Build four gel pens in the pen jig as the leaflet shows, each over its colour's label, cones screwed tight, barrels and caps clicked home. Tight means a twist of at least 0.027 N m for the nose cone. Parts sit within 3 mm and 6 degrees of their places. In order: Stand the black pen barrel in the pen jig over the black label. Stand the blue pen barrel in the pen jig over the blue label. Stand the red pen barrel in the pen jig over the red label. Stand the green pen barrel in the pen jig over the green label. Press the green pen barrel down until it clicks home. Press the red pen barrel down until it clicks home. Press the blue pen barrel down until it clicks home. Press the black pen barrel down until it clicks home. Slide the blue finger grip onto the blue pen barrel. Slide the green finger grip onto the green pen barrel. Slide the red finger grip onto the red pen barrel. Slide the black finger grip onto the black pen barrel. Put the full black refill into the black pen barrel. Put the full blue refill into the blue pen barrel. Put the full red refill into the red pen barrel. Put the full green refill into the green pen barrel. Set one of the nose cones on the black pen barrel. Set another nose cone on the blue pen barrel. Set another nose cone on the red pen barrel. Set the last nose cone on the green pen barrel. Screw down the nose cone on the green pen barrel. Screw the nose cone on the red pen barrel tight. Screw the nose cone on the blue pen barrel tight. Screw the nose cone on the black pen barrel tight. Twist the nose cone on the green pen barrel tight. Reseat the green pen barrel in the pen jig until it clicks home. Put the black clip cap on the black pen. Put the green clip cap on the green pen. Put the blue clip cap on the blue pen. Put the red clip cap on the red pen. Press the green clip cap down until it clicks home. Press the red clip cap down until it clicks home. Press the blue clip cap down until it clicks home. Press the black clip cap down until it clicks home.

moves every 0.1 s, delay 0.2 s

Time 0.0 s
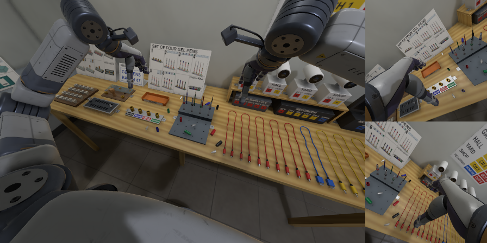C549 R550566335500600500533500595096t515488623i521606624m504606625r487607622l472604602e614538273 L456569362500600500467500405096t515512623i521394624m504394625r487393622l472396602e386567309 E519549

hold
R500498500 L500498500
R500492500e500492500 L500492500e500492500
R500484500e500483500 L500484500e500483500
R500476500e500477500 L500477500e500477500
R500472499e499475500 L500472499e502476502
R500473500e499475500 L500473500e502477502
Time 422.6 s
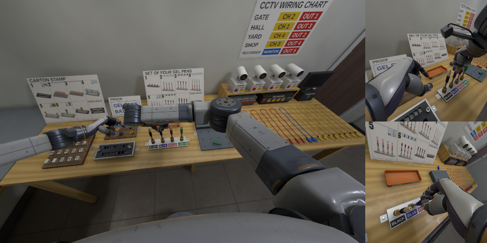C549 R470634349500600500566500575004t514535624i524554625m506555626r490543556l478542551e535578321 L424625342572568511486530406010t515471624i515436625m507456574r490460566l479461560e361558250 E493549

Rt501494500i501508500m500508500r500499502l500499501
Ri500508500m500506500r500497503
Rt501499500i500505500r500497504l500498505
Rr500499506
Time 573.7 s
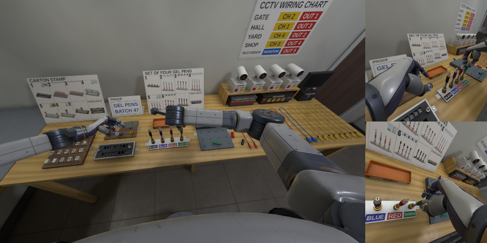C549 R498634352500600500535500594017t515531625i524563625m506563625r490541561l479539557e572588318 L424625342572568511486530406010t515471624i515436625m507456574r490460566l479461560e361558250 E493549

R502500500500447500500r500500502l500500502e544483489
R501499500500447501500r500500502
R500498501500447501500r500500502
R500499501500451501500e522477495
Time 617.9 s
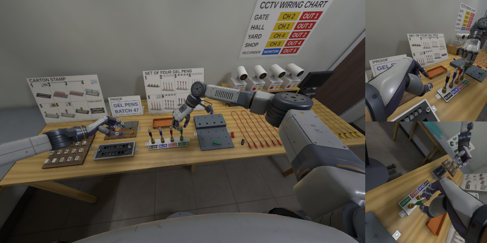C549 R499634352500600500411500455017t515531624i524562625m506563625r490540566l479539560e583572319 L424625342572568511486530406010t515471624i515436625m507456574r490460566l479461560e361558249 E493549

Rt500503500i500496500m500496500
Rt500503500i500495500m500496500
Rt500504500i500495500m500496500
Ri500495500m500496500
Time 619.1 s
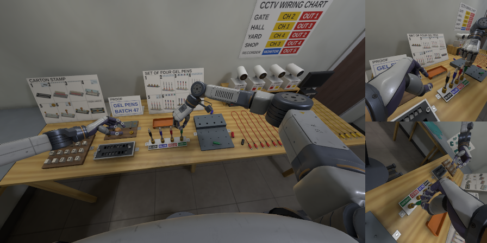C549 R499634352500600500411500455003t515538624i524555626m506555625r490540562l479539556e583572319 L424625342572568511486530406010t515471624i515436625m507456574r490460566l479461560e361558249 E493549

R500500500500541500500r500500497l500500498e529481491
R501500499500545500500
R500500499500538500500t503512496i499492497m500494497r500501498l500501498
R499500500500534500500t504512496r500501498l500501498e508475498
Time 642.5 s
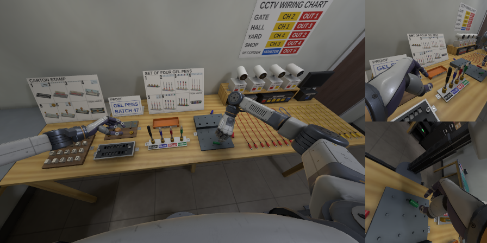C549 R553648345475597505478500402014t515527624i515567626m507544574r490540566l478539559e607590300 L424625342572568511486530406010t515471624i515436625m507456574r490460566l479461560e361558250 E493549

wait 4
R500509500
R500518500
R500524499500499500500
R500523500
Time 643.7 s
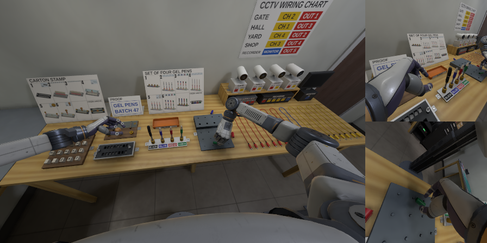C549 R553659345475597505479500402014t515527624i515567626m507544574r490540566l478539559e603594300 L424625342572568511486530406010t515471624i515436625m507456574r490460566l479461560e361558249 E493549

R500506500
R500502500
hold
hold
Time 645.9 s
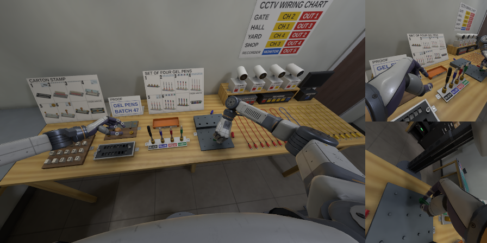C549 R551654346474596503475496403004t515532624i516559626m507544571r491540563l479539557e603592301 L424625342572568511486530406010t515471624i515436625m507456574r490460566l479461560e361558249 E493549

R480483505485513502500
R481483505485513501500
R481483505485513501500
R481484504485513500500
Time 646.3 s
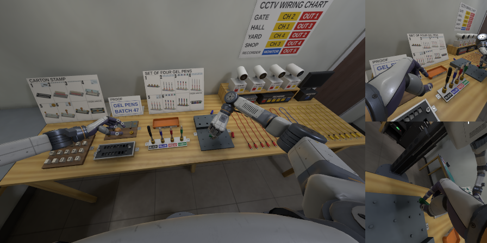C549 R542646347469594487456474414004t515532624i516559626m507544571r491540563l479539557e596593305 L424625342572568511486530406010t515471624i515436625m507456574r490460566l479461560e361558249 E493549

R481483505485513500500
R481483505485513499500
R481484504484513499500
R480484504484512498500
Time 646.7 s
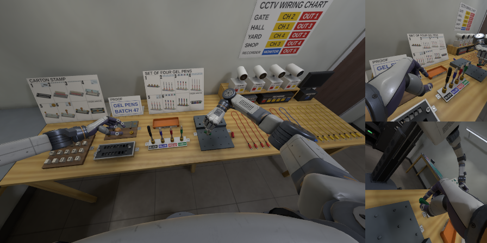C549 R534639348466590473441457431004t515532624i516559626m507544571r491540563l479539557e591594308 L424625342572568511486530406010t515471624i515436625m507456574r490460566l479461560e361558250 E493549

R480484505484512498500
R479485505485512497500e492498505
R480487505485512497500e494499504
R481488504484511496500e493500503
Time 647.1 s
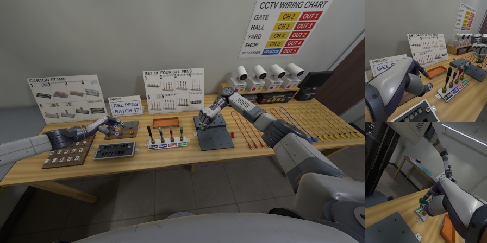C549 R526632350462583459430446454004t515532624i516559626m507544571r491540563l479539557e587594310 L424625342572568511486530406010t515471624i515436625m507456574r490460566l479461560e361558250 E493549

R484491503483511496500e494503502
R487494504484511496500
R489497503484510495500
R489496503484510495500
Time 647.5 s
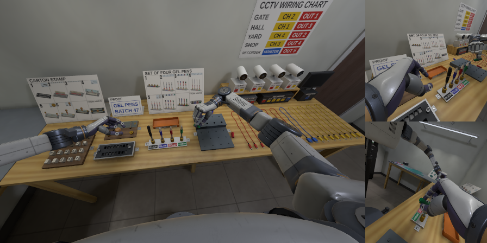C549 R519627351460575447421442479004t515532624i516559626m507544571r491540563l479539557e584595311 L424625342572568511486530406010t515471624i515436625m507456574r490460566l479461560e361558249 E493549

R489497503484510494500
R489497503483509493500
R488498503483508493500
R488498503484508493500
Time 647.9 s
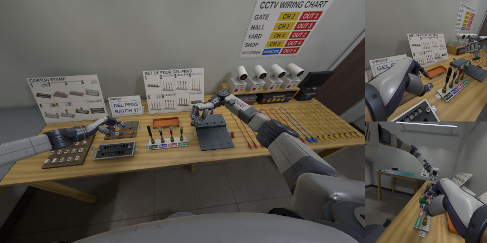C549 R514625352457565437415447503004t515532624i516559626m507544571r491540563l479539557e583596311 L424625342572568511486530406010t515471624i515436625m507456574r490460566l479461560e361558250 E493549

R489499503484508493500
R489498502483508492500
R488499502483507492500e498497502
R488498503483506492500
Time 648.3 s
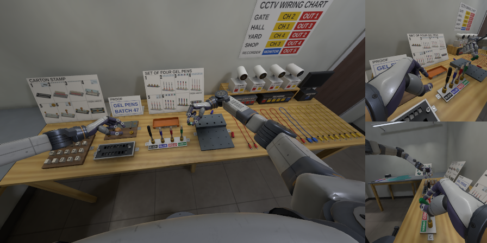C549 R509624353456553428412459524004t515532624i516559626m507544571r491540563l479539557e582597311 L424625342572568511486530406010t515471624i515436625m507456574r490460566l479461560e361558249 E493549

R488498503483506491500
R488498503483505491500e493505500
R488498503484505491500
R488499502484504491500
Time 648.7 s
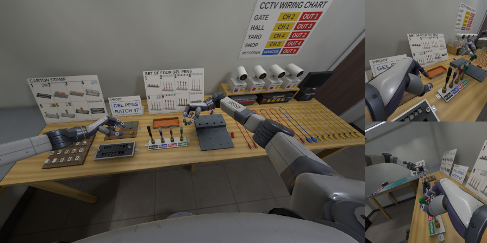C549 R504623353455540420411478539004t515532624i516559626m507544571r491540563l479539557e580596312 L424625342572568511486530406010t515471624i515436625m507456574r490460566l479461560e361558250 E493549

R490499502487503492500
R493499502490502494500
R497500501t501503499i500498499m500500499r499501499l500501499
R499500500498500499500
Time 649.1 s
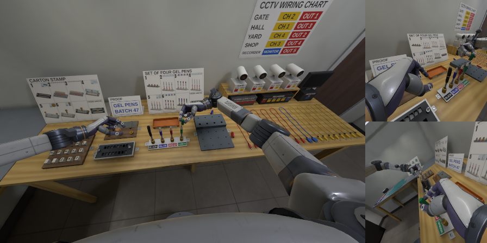C549 R500622354455529416411495546004t515532624i516559626m507544571r491540563l479539557e577596312 L424625342572568511486530406010t515471624i515436625m507456574r490460566l479461560e361558250 E493549

hold
hold
hold
hold
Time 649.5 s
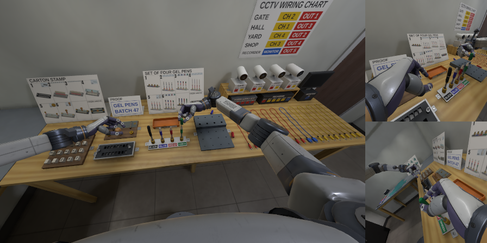C549 R499622354455526415412500547004t516532624i516559626m507544570r490541562l479540556e577596313 L424625342572568511486530406010t515471624i515436625m507456574r490460566l479461560e361558249 E493549

hold
R499503500500500503500t501505499i501496499m500500499
R499507499500501505500i501495499r500500499l500500499
R499512499500500504500m500500499
R500515500500500502500m500500499r500500499
R500516500
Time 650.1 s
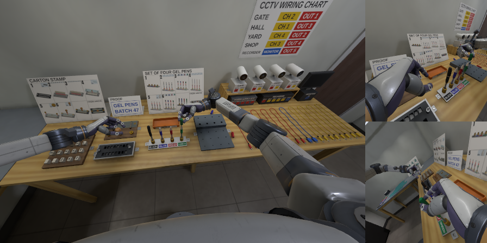C549 R499623354454524415412497547004t516533624i516559626m507544570r490541562l479540556e576598312 L424625342572568511486530406010t515471624i515436625m507456574r490460566l479461560e361558250 E493549

R500515499
R500512500
R500510500
hold
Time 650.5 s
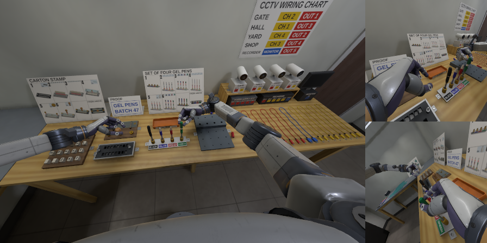C549 R499629354453523415412495547004t516533624i516559626m507544569r490541561l478540555e571600312 L424625342572568511486530406010t515471624i515436625m507456574r490460566l479461560e361558249 E493549

hold
hold
hold
hold
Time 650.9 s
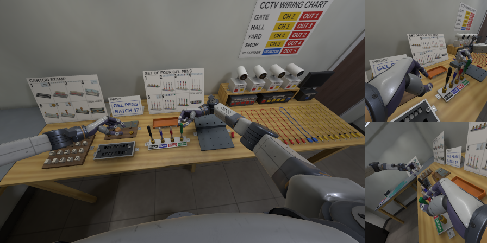C549 R499631354453524415412495547004t516533624i516559626m507544569r490541561l478540555e570600312 L424625342572568511486530406010t515471624i515436625m507456574r490460566l479461560e361558250 E493549

Rt500502499i500498499
Rt501500500i500499500
Rt500498500i500502500
Rt500496500i500504500
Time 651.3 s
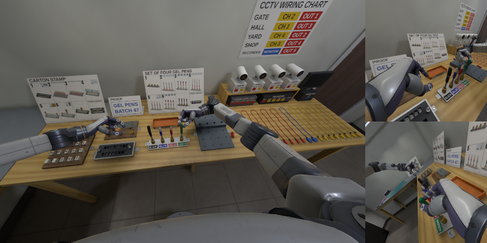C549 R499631354453524415412495547005t516532624i516559626m507544569r490541561l478540555e570600312 L424625342572568511486530406010t515471624i515436625m507456574r490460566l479461560e361558249 E493549

Rt499493500i499509499m500500501r500500501l500500501
Rt499495500i499507499m500500502r500500502l500500502
Rt499499500i499504500
Rm500500502r500500502l500500502
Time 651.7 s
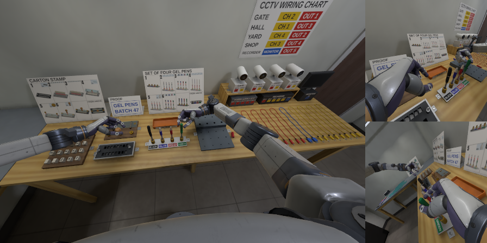C549 R499631354453524415412495547013t516527624i515565625m507544569r490541562l478540556e570600312 L424625342572568511486530406010t515471624i515436625m507456574r490460566l479461560e361558249 E493549

Ri500499500m499500502r500500502
Rm499500502r500500502
Rm500500502r500500502
Rm500500502l501499501
hold
R501499502 L500498500
R505491509 L500485500
R509480517 L500471500e497490489
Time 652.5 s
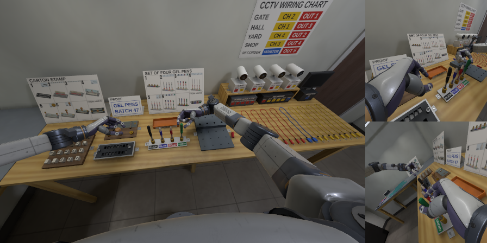C549 R499631354453524415412495547013t515527624i515567625m506544574r490541566l479539559e570600312 L424625342572568511486530406010t515471624i515436625m507456574r490460566l479461560e361558249 E493549

R508466516 L500459500e496491482
R505458509 L500454499e497491482
R502453503 L500452500e498489485
R501453501 L500455500e498491486
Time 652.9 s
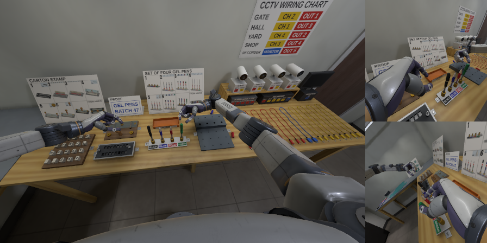C549 R502622359453524415412495547013t515527624i515567625m506544574r490541566l479539559e571594315 L424613342572568511487530406010t515471624i515436625m507456574r490460566l479461560e360554243 E493549

R500455500 L501466500
R500458500 L500477500
R500468500 L500488500
R500478501
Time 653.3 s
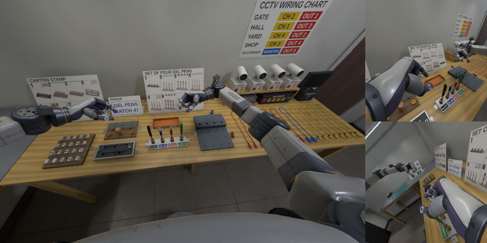C549 R502605360453524415412495547013t515527624i515567625m506544574r490541566l479539559e577590316 L424598342572568512487530406010t515471624i515436625m507456574r490460566l479461560e359552240 E493549

R500489500
hold
hold
hold
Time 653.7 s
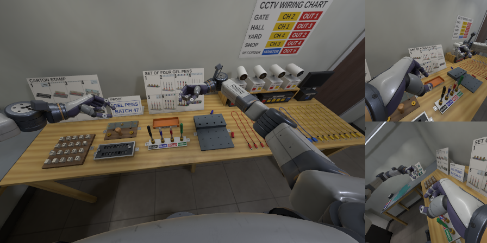C549 R502595360453524415412495547013t515527624i515567625m506544574r490541566l479539559e579587316 L424595342572568511486530406010t515471624i515436625m507456574r490460566l479461560e359551239 E493549

B500496500
B500483500
B500467500
L504499501 B500453499
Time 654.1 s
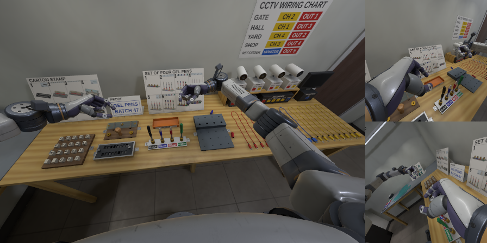C549 R503595360453524415412496547013t515527624i515567625m506544574r490541566l479539559e581587316 L424595342573568511487530406010t515471624i515436625m507456574r490460566l479461560e360551239 E493549

B500449499
B500453499
B500466500
B500484500
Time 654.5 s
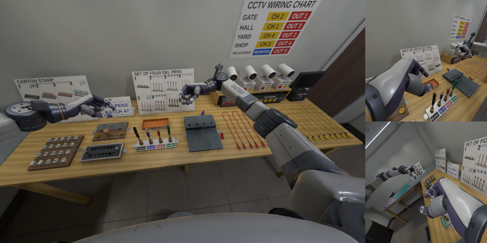C549 R502595360453523415412495547013t515527624i515567625m506544574r490541566l479539559e577587316 L423594342572568511486530406010t515471624i515436625m507456574r490460566l479461560e357551239 E493549

R493499499
hold
hold
hold
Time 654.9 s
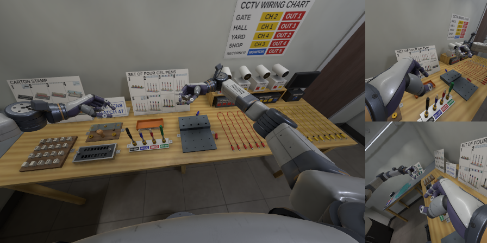C549 R502595360453524415412495547013t515527624i515567625m506544574r490541566l479539559e580587316 L424595342572568511487530406010t515471624i515436625m507456574r490460566l479461560e360551239 E493549

hold
hold
hold
hold
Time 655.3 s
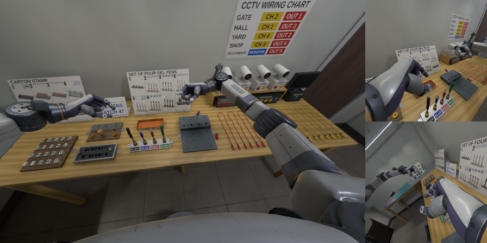C549 R502595360453524415412495547013t515527624i515567625m506544574r490541566l479539559e579587316 L423595342572568511486530406010t515471624i515436625m507456574r490460566l479461560e358551239 E493549

hold
hold
R501502500 L501502500
R500507500e500507500 L500507500e500507500
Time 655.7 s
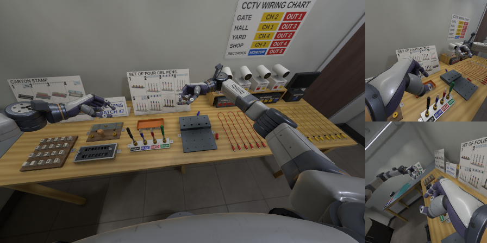C549 R502595360453524415412495547013t515527624i515567625m506544574r490541566l479539559e579587316 L424595342572568511486530406010t515471624i515436625m507456574r490460566l479461560e359551239 E493549

R499516500e500516500 L499516500e500516500
R499524500e500523500 L499524500e500523500
R500528501e499525500 L500528501e500525501
R500527501e499525500 L500527501e500525501
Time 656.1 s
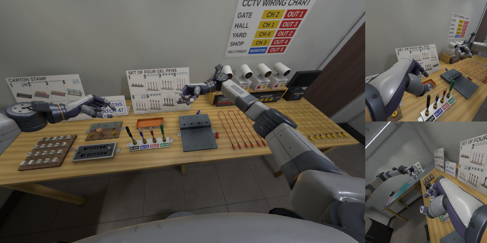C549 R502596360453524415412495547013t515527624i515567625m506544574r490541566l479539559e579587316 L424595342572568511486530406010t515471624i515436625m507456574r490460566l479461560e359551239 E493549

R500526500e499525500 L500526500e500525501
R500523499e500524500 L500523499e500524500
R500520499e501522500 L500520499e500522499
R500513500e502517500 L500513500e500518499
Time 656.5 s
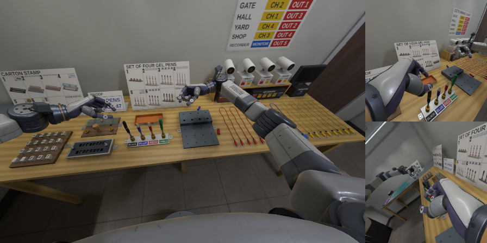C549 R502597360453524415412495547013t515527624i515567625m506544574r490541566l479539559e579588316 L424596342572568511486530406010t515471624i515436625m507456574r490460566l479461560e359551239 E493549

hold
hold
hold
hold
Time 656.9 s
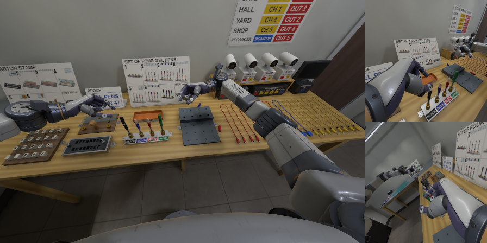C549 R502595360453524415412495547013t515527624i515567625m506544574r490541566l479539559e579587316 L424594342572568511486530406010t515471624i515436625m507456574r490460566l479461560e359551239 E493549

hold
R505506510504500496500 L488506499
R511512519509501492500 L474512497
R514516527512502489500 L463516496
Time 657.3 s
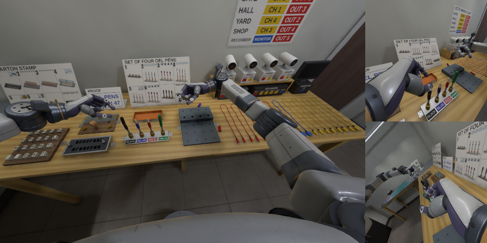C549 R503596361454526415412496547013t515527624i515567625m506544574r490541566l479539559e578586317 L422595342572568511486530406010t515471624i515436625m507456574r490460566l479461560e359551239 E493549

R515518529514502488500 L459517495
R516518529515502488500 L460517495
R515516527515502488500 L463516496
R513515523514502487500 L472512497
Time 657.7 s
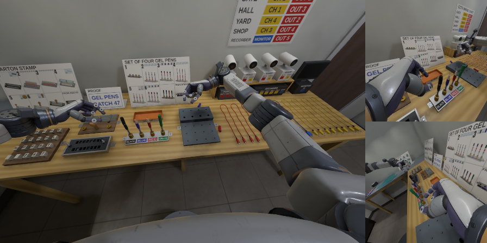C549 R509604373457548423413501549013t515527624i515567625m506544574r490541566l479539559e572579321 L407602340573568511487530406010t515471624i515436625m507456574r490460566l479461560e358555235 E493549

R511512520515502487500 L481509498
R510512518515503488500 L491505499
R510511518515503488500
R510511518515504488500
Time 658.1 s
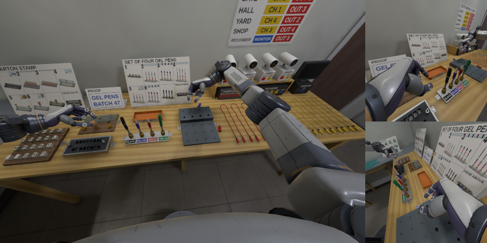C549 R515610382465569437415506553013t515527624i515567625m506544574r490541566l479539559e570574323 L398606339573568511487530406010t515471624i515436625m507456574r490460566l479461560e358556235 E493549

R510511518516504488500
R510512517516504489500
R509512517515504490500e514496498
R509513517515504490500
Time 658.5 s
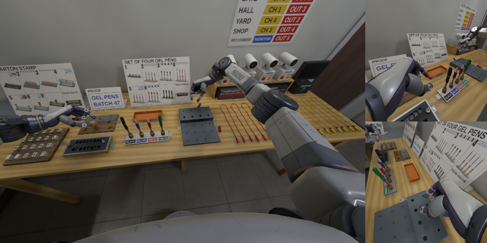C549 R519615390475586455419507559013t515527624i515567625m506544574r490541566l479539559e575572322 L398606339572568511486530406010t515471624i515436625m507456574r490460566l479461560e358556235 E493549

R509513518516504490500
R511514521516504490500
R513517524516505490500
R515520527516505490500
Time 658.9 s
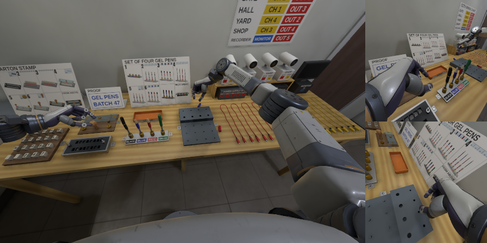C549 R523621398486596476424505564013t515527624i515567625m506544574r490541566l479539559e579571321 L398606339572568511486530406010t515471624i515436625m507456574r490460566l479461560e358556235 E493549

R516521528515505491500
R513517524512503493500
R509513517508502495500
R504507509
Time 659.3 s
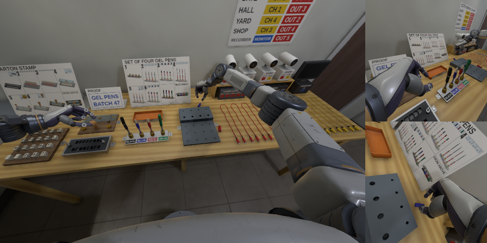C549 R530629410498600496428501570013t515527624i515567625m506544574r490541566l479539559e578573321 L398606339572568511486530406010t515471624i515436625m507456574r490460566l479461560e358556235 E493549

hold
R500500500501500500500
hold
hold
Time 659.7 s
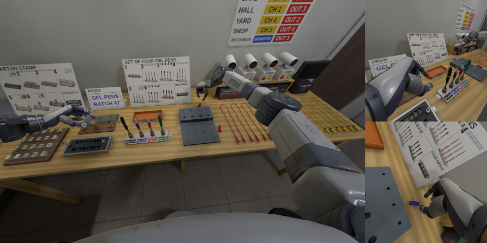C549 R531630412500600499429500570013t515527624i515567625m506544574r490541566l479539559e577574321 L398606339572568511486530406010t515471624i515436625m507456574r490460566l479461560e358556235 E493549

hold
hold
R499509501
R499518502500501500500
R499525501
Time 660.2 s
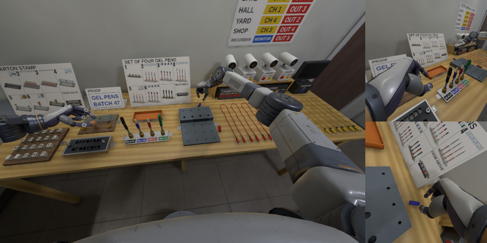C549 R531631412500600500429500570013t515527624i515567625m506544574r490541566l479539559e577574321 L398606339572568511486530406010t515471624i515436625m507456574r490460566l479461560e358556235 E493549

R499524502500501500500
R499522501
R499518501
R500515500
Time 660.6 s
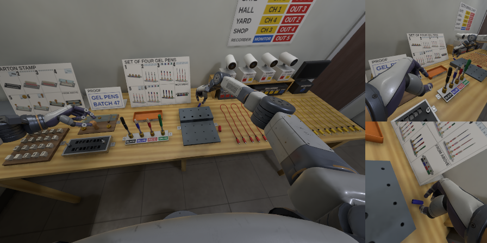C549 R531639413500600499430500571013t515527624i515567625m506544574r490541566l479539559e573578321 L398606339572568511486530406010t515471624i515436625m507456574r490460566l479461560e358556235 E493549

R500510500
R501506500
hold
hold
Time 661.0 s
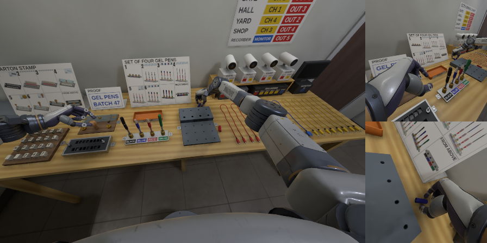C549 R531645413500600499430500571013t515527624i515567625m506544574r490541566l479539559e570581321 L398606339572568511486530406010t515471624i515436625m507456574r490460566l479461560e358556235 E493549

hold
Rt500505500i500496500
hold
Rt500505500i500495500
Rt500504500i501494500
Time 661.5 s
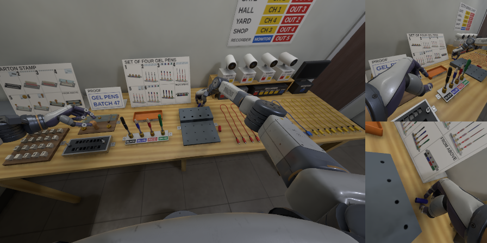C549 R531645413499600500430500571009t515530624i515565626m506544574r490541566l479539559e570581321 L398606339572568511486530406010t515471624i515436625m507456574r490460566l479461560e358556235 E493549

Rt500504500i501494500
Rt500504500i501493500
Rt500502499i501495498
Rt500502499i501495498m500500498r500500498l500500499
